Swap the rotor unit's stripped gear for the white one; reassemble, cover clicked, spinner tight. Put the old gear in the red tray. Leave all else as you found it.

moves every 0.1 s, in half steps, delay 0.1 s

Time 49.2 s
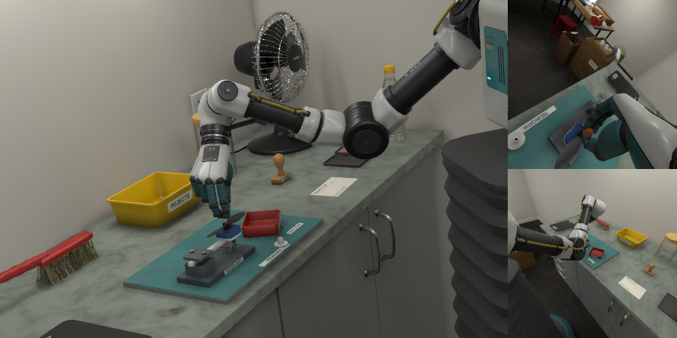C518 R462658658500600500475500403008t515533624i523557625m507556625r490543556l478542551e541629676

R482490519502520501500
R478496526502526501500
R474506531502530501500
R473516530501530503500i500496499
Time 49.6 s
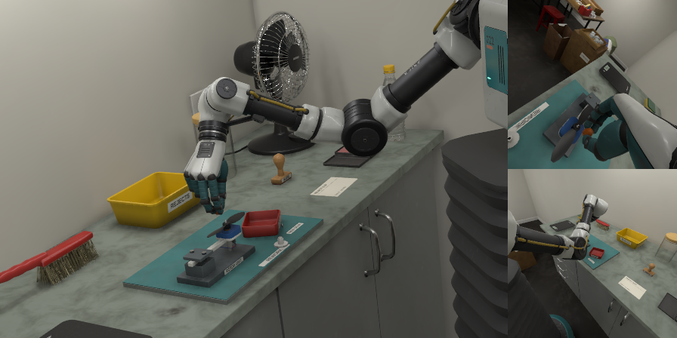C518 R458656663500600501461501408008t515533624i523557625m507556625r490543556l478542551e541628678

R475524526501532503500t500510497
R480530523502532501500t500512496i499495498m499494497
R485536519502532501500t500514496i499494498m499493497
R488540514502532501500m499493496
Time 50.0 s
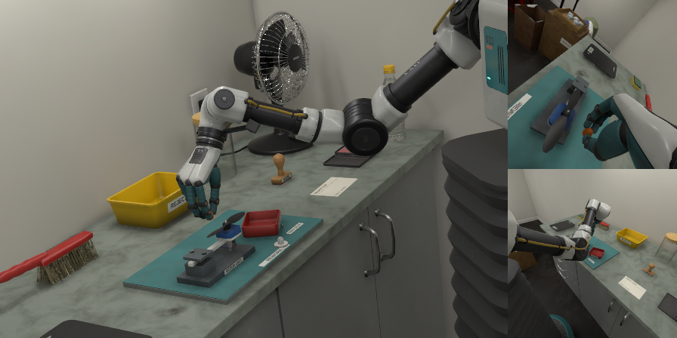C518 R452662669500600501440501420008t515533623i524556625m506556625r490543556l478542551e541629679

R493542507502530501500t501514495i499493498m500492496
R497542505501528503500t500512496i498494498m500493496
R499534502501526503500t500511497i498495498m500493497
R500528500502520501500t500509498i499496499m499494498
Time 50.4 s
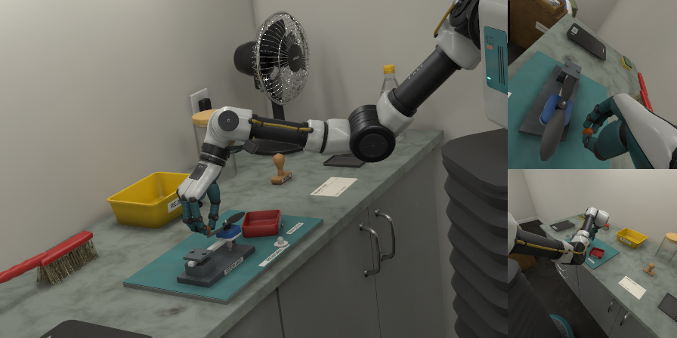C518 R450672672500600501424501435007t516534623i524556625m506556625r490543556l478542551e545633677

R501524498502510501500
R504522498t500510497
R504516498
R501508498
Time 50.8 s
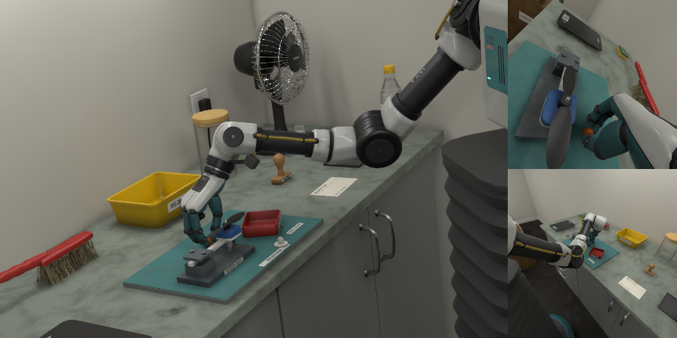C518 R450678672500600502418501443007t516533624i524556625m506556625r490543556l478542551e547635676

R501502498
Rt500511497m500494497
Rt500512496i498495498
Rt500514495i498494497m500493496
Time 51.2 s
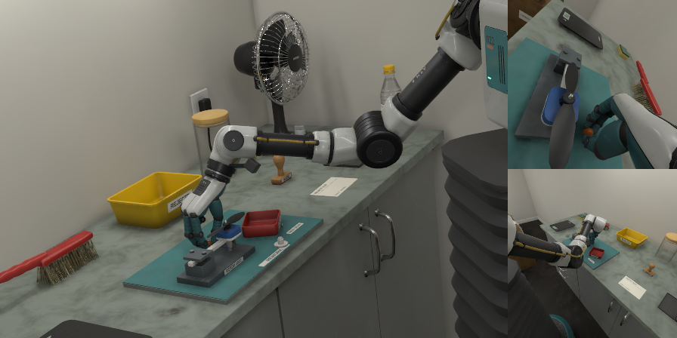C518 R450680672499600502418500443007t516533624i524556625m506555625r490543556l478542551e547635675

Rt500511496i499495498m500494497
Rt500504499i500499500m500498499
R503498499500498500500t500499500i501501500m500501500
Rt500497500i500504500m500504500
R503496499500502500500t500495500i500505500m500505500
R504492498t500492500i500511500m500511500r500500503l501498502
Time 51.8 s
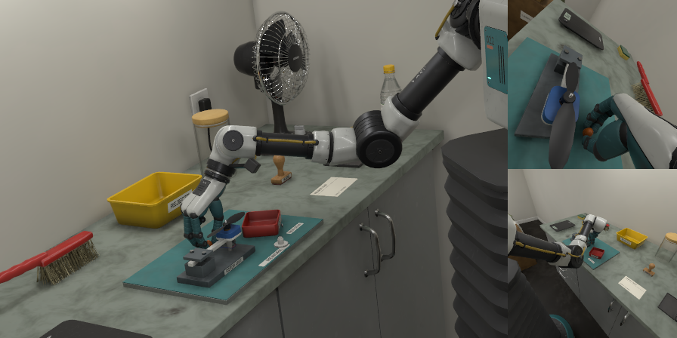C518 R450680672499600502418500442012t516531624i524558625m506558625r490543556l478542551e547635675

R502484497t500495500i500508500r500499504l500499503
R504472498t500499500m500506500r500498507l500499504
R503464499502502501500i499501500r500499504l500499503
R503468499500508500500r499501503l501497504
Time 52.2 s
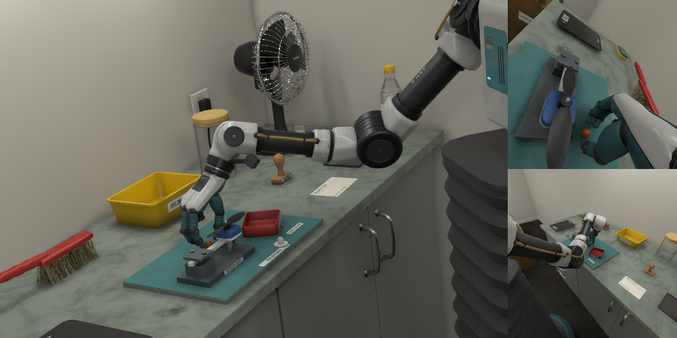C518 R450676672499600502418500443026t515526624i524567625m506567625r490541561l478541555e547635676

R502474497500514500500r500500502l501498503
R502474497500522500500r500500502l501499503
R504472493500528500500
R506468494500532500500r500499501
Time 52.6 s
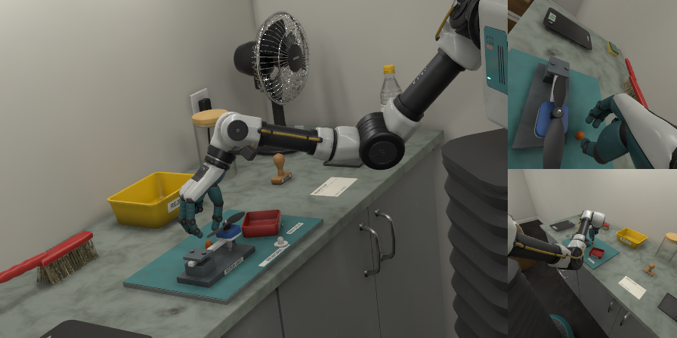C518 R450671672499600502411500454025t516527624i523567625m506567625r490541564l479538558e548636676

R507464493499536502500r500499501l500501501
R509466490499536502500r500499501
R513466487500536500500
R515468486500536500500r500500501
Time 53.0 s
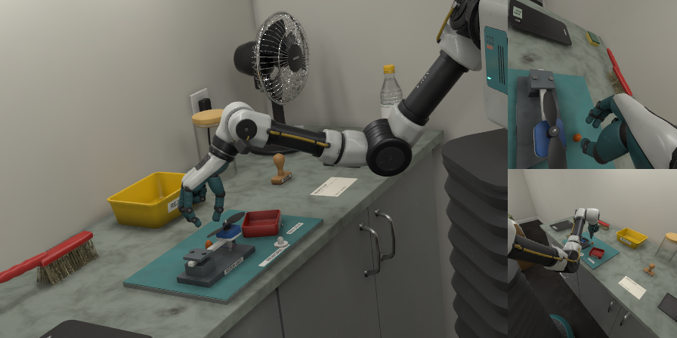C518 R451664670499600501402499480025t516527624i523567625m506567625r490540565l479539559e551639672

R516470484500536500500
R518474481500536500500
R519476479500536500500
R521480476498536499500
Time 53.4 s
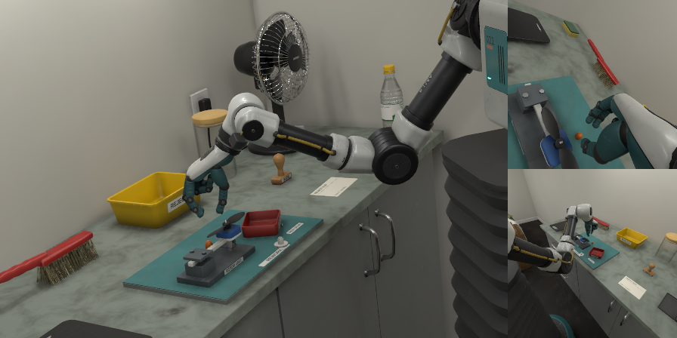C518 R454659667499600501400499507025t516527624i523567625m506567625r490540566l479539560e552642665

R522484474500534500500
R524488475501536498500
R524492475501536498500
R521496476500532500500
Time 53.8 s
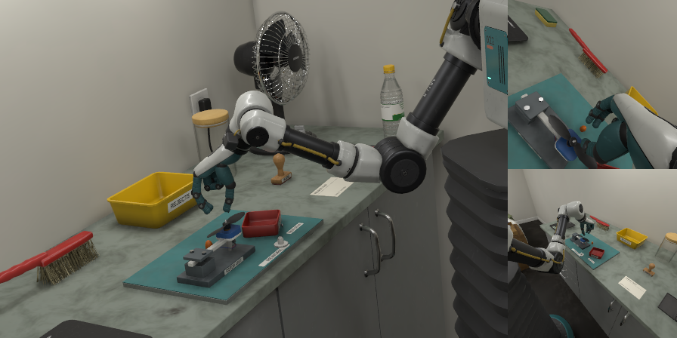C518 R459656662500600500406500534025t516527624i523567625m506567625r490540566l479539560e553643654

R519502479500526500500
R515504486500522500500
R508506491500516500500
R503504495501508498500
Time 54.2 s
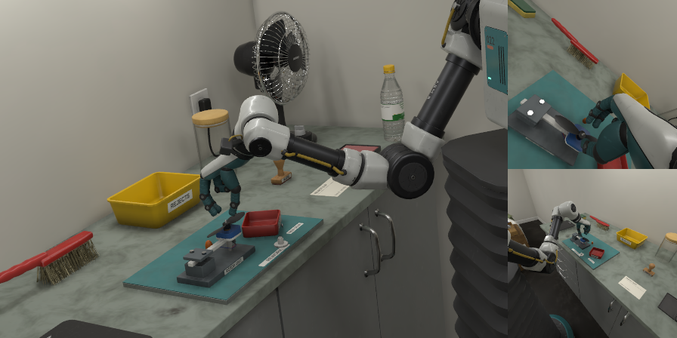C518 R462657658499600500414499551025t516527624i523567625m506567625r490540566l479539560e555644646

hold
R503494499500500500500
R504496498
hold
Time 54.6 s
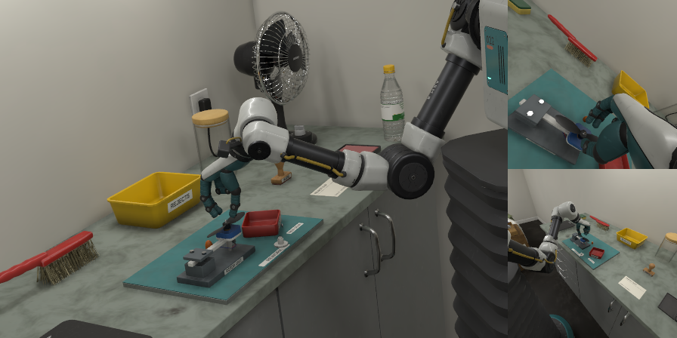C518 R462658658500600500415500553025t516527624i523567625m506567625r490540566l479539560e555644645

R501504498
R501512498
R501518498
R501522498
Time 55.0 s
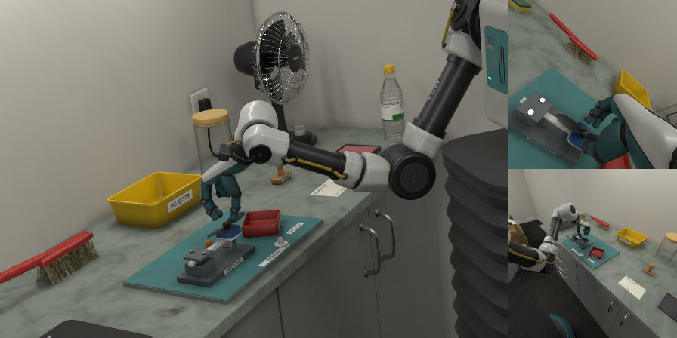C518 R462660658500600500415500553025t516527624i523567625m506567625r490540566l479539560e556644645

R501518498
R504512498
hold
hold
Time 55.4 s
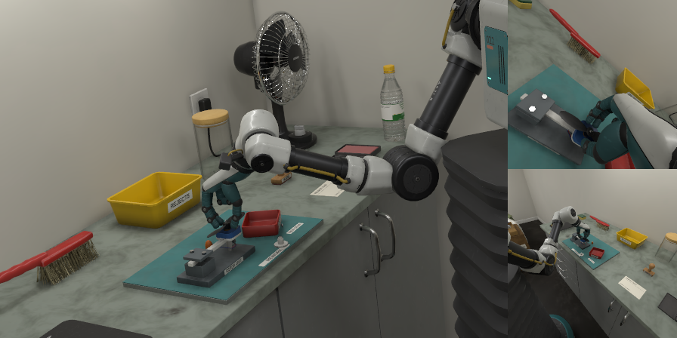C518 R462664658500600500415500553025t516527624i523567625m506567625r490540566l479539560e557645646

R501496498
R501496498
Rt499503500i500496500m500496500
hold
Rt500503500i500496500
Rt500503500i500496500m500496500
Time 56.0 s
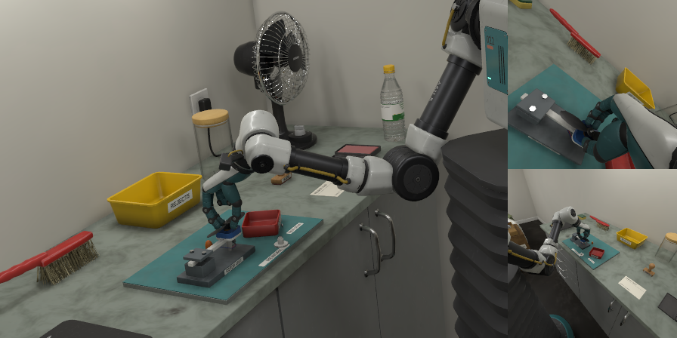C518 R462664658500600500415500553020t515529624i523564625m506564625r490540566l479539560e557645646

Rt500503500i500496500m500496500
Rt500503500i500496500m500496500
Rt500503500i500496500m500496500
Rt500503500i500496500m500496500
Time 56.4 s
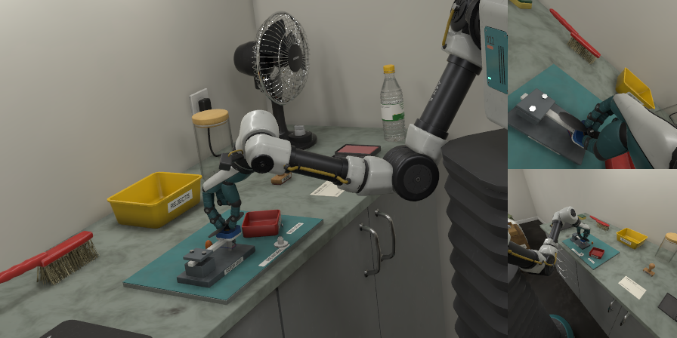C518 R462664658500600500415500553012t515532624i524559625m506560625r490540566l479539560e557645646

Rt500499500i500499500m501500500
Rt500504499i500499499m500499499r500500499l500500499
Rt501509497i499497498m500496498r500500497l500500497
Rt501512496i499495498m499494497
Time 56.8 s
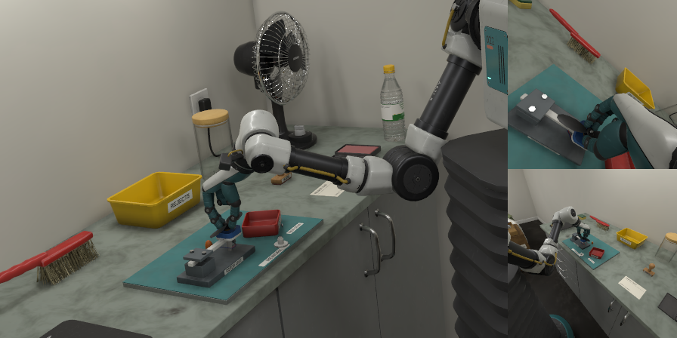C518 R462664658500600500415500553011t515533624i524558625m506559625r490540566l479539559e557645646

Rt501509498i499496499m500495498r500500497l501500497
R503490499t500506498r500500497l501501498
R503482499l501501498
R501472498r500500497l500500498
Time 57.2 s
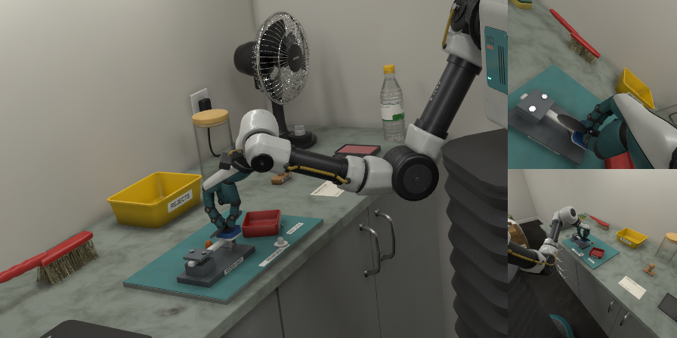C518 R462663658500600500415500553009t515535624i523557625m506559625r490540562l479540556e557645646

R502466501500502500500i500497499r500500497l500500498
R496470517499506502500
R487478537499510502500r500501497l500501498
R477492559499516502500
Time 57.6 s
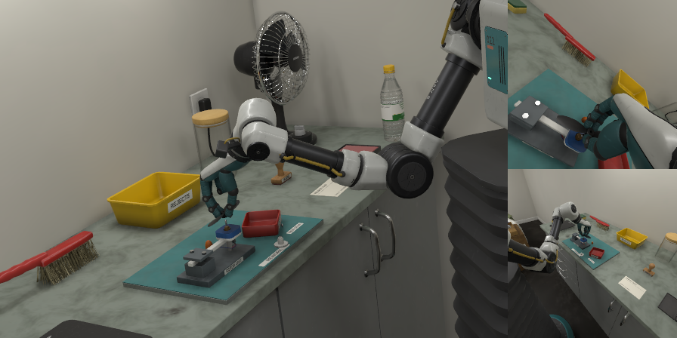C518 R461658661499600500417500556009t515534623i524557625m506559625r491540559l479540553e555644646

R470506576499520504500
R467524584499524504500t501507498i499498499r499501499l500501499
R470540581499526504500
R478554565499524504500t501509498i499497499m499495498r499501499l500501499
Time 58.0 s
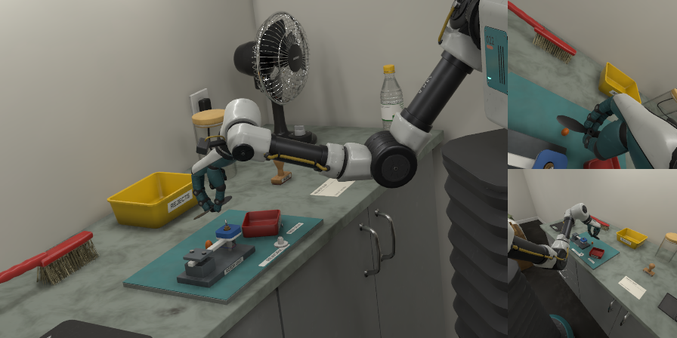C518 R454662678498600499427499568009t515534623i524557625m506559625r490541557l478541552e550641657

R485560543498520506500t501510497r500502499
R493554522499516504500t501511497i499496499m500494497
R499542509501512503500i499495498
R502520501501506503500
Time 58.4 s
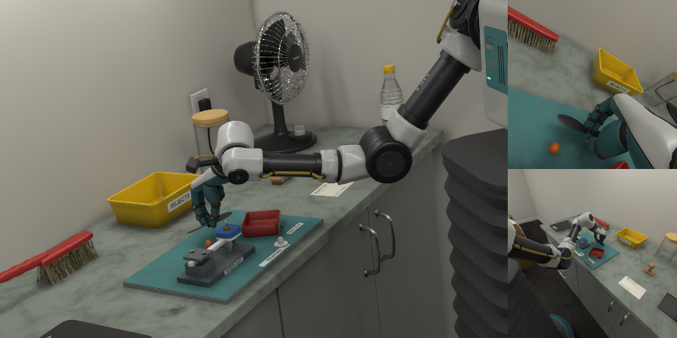C518 R451674686495600498437498578008t516535624i523557625m506559625r490543556l478542551e549640662

R504506498t500506498i500497499m499495498
hold
Rt500507498
R501496498500502500500
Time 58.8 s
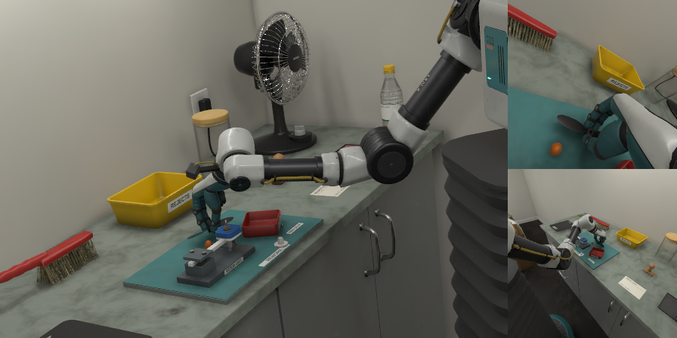C518 R451676687494600499439497579009t515534624i524557625m506558625r490543556l478542551e549640662

R501496498499508497500
R499496497499512497500
R499498497499514497500
R501500498501516496500
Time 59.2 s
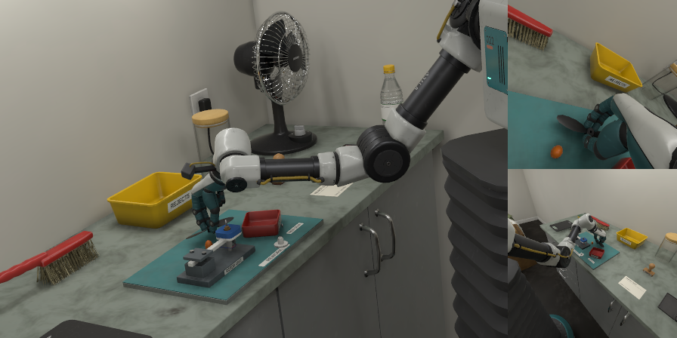C518 R450677686495600498444499583009t515534624i524557625m506558625r490543556l478542551e547639661

R503506499
R503514499
R503514499
R501506498
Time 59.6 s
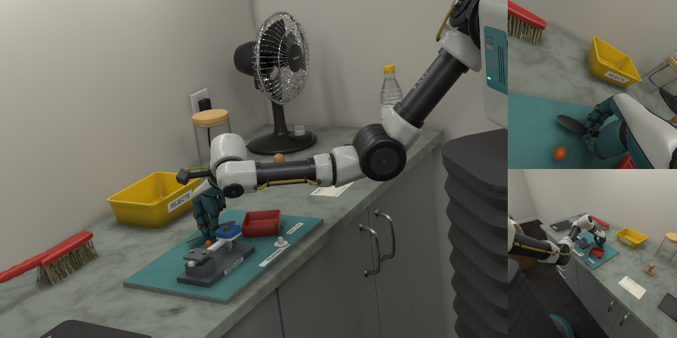C518 R450679686497600499449499586009t515534624i524557625m506558625r490543556l478542551e545637659

R504502498
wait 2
R501496498
hold
Rt500506499i500498500m500497499
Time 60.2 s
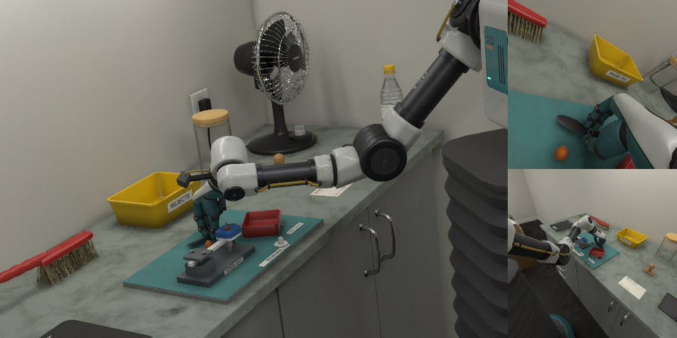C518 R450680686497600499449499586009t515534624i524557625m506558625r490543556l478542551e545637659

Rt500502500i500499500m500499500
R503496499500498500500t500499500i500501500m500501500
R503496499500500500500t500497500i500503500m500503500
Rt500495500i500506500m500505500
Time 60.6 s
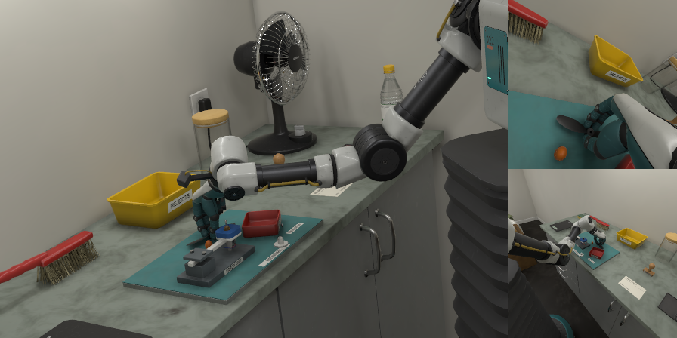C518 R450680687497600499448499585011t515533624i524558625m506560625r490543556l478542551e545637659

R502494497t500482500i500519500m500518500r500498504l501498502
R502488497t500480500i500519500m500518500r500499503l500499503
R503480499t500486500r500498507l501498506
R503472499t500495500r500499504l500499503
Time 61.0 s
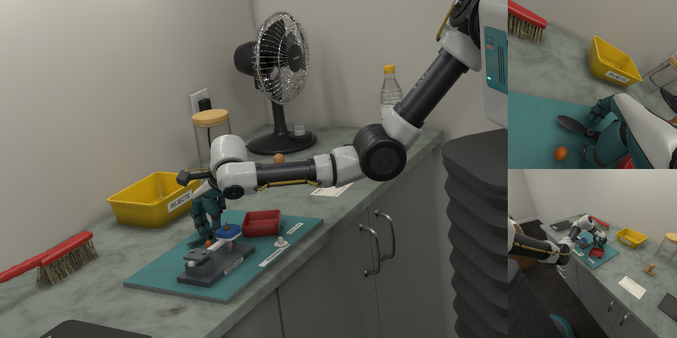C518 R450679686497600499448499586046t515516624i524576625m506577625r490542559l478541553e545637659

R502464497500494500500l501498503
R504454493500488500500t500501500r500500502l500499503
R510444485501484498500
R513436473503478499500r500500502
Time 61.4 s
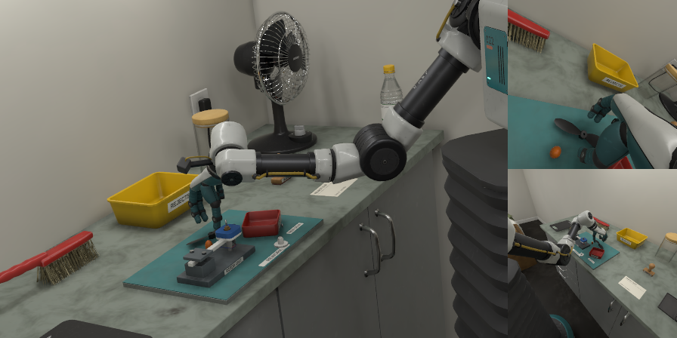C518 R451671686497600499444499583050t515514624i524579625m506580625r490541563l479539558e546637660

R520438456501474498500r500500502l500500501
R526444443501474498500m501500500
R530456431501472498500r500499501
R533468426501472498500
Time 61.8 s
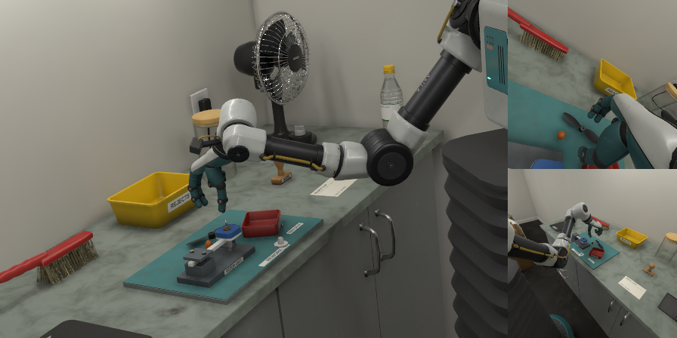C518 R455659676498600500429499570050t515514624i524579625m506580625r490541565l478539559e548640657

R531482432501476498500
R529492440499478497500
R522504452499482497500
R515506467501488498500
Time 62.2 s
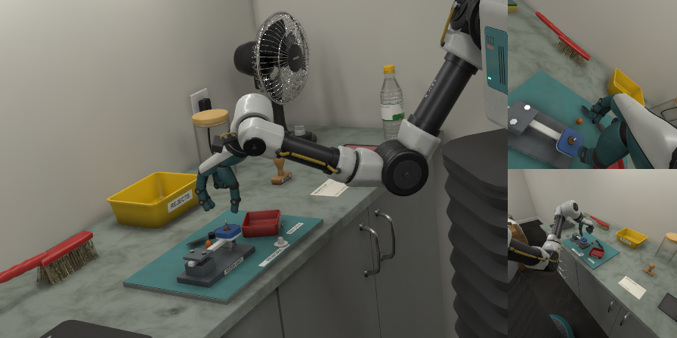C518 R461656662500600500417500556050t515514624i524579625m507580625r490540566l478539559e553643649

R510504482500494500500
hold
hold
hold
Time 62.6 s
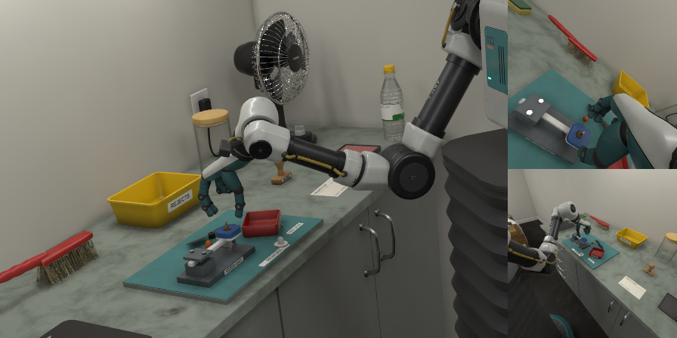C518 R463658659500600500415500553050t515514624i524579625m507580625r490540566l478539559e556644646

R501504498
R501512498500502500500
R503522499
R503526499
R503528499
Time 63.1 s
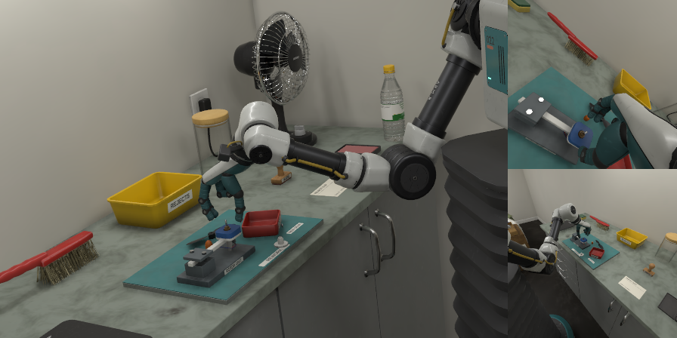C518 R462661659500600500416500554050t515514624i524579625m507580625r490540566l478539559e556645646

R502526497
R502518497
R501510498
R503504499
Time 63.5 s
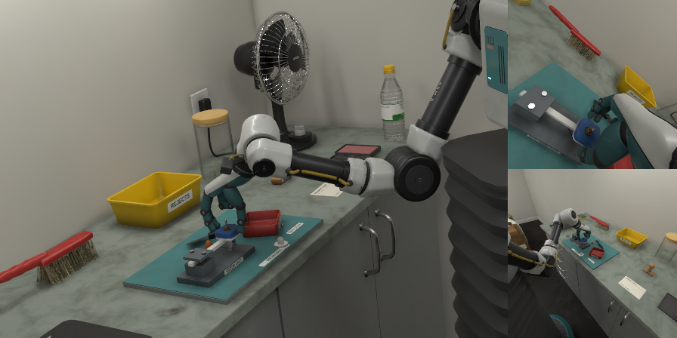C518 R462667659500600500416500554050t515514624i524579625m507580625r490540566l478539559e558646646

hold
hold
hold
Rt500505500i500495500m500495500
hold
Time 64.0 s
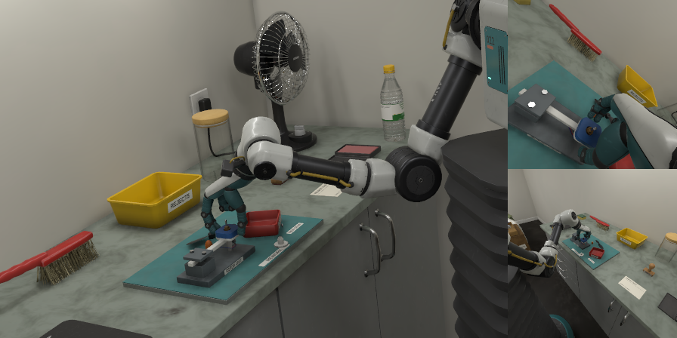C518 R462668659500600500416500554050t515514624i524579625m507580625r490540566l478539559e559646647

Rt500505500i500495500m500495500
Rt500504500i500496500m500495500
Rt500504500i500501500m500495500
Rt500501500i499500500m499500500
Rt501511498i499495499m499496498r500501499l501501499
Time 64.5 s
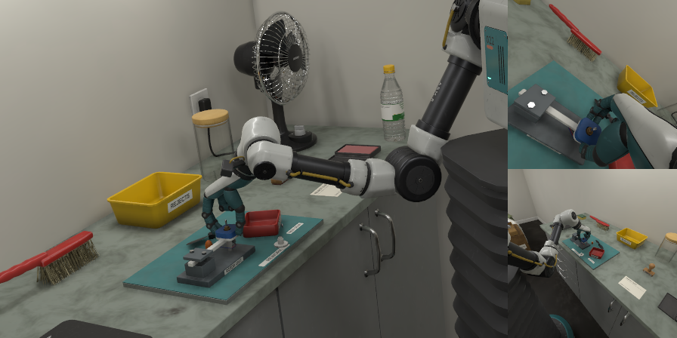C518 R462668659500600500416500554040t515520625i524575625m507574626r490540566l478539559e559646647

Rt501521495i499489498m499490497r500500497l501501497
Rt502528492i499485497m500486495
Rt502526492r500500497
R501494498t502527492i498485497m500485496r500500497l500500498
R501490498l500500498
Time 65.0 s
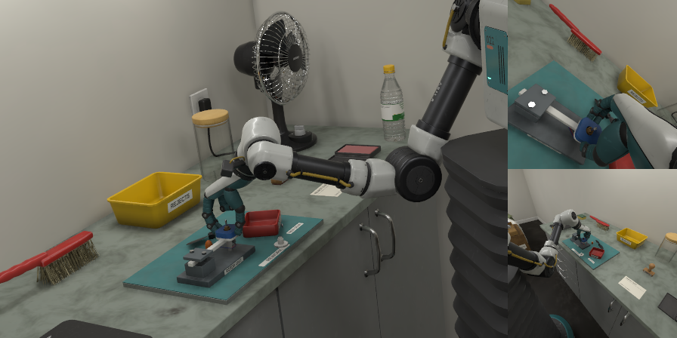C518 R462668659500600500416500554036t515522624i524573625m507573625r490540562l479540556e559646646

R501488498r500500497l500501498
R502486497r500500497l500501498
R504486498
R504494498t503528492i499486497m499486495r500501498l500501498
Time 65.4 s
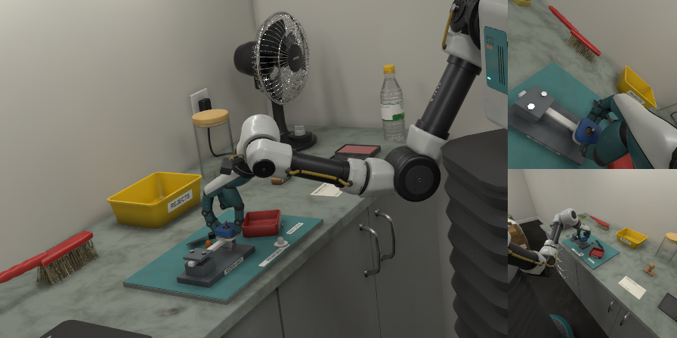C518 R462666659500600500416500554036t515521624i523573625m507573625r490540559l479541554e558646646

hold
hold
Rr499501499l500501499
hold
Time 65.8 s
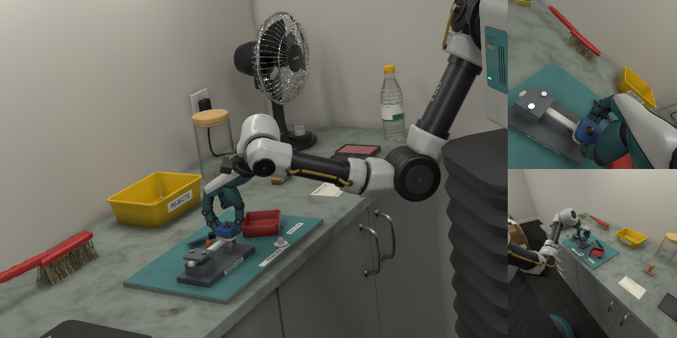C518 R462666659500600500416500554036t515521624i523573625m506573625r490541557l478542552e558646646

R503492499
R503486499t502528491r500501499
R502480497
R502474497
R503468499
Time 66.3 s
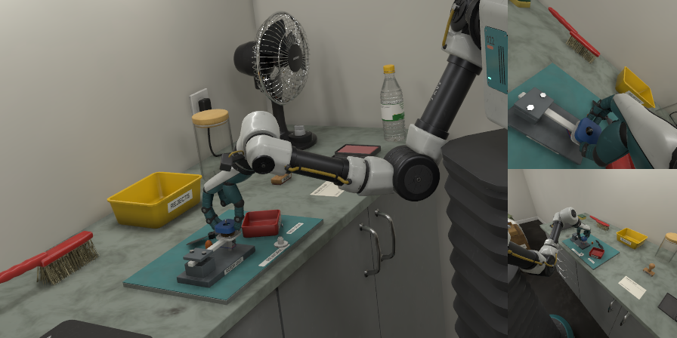C518 R462664659500600500416500554036t515522624i523573625m506573625r490542556l478542551e558646646

R498464499
R486470500500496500500
R467478502500490500500
R445492506500484500500
